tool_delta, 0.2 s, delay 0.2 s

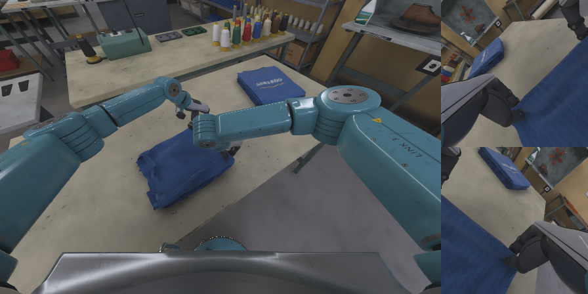R 33 473 303, -6 100 -4, 83 7 55, 3, tips 15 31 125, 22 49 125, 9 50 126. L -86 476 467, -6 100 -4, -83 -7 -56, 3, tips 15 -30 125, 21 -48 125, 5 -49 126. Base. Head 0 54. Camera 531, 0 81 58, 100 0 0

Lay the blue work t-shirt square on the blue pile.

R500504459488500500497t503532487i497480490m496489494 L500494460511500500497t504468488i497520490m500512493 B500500500 E500500
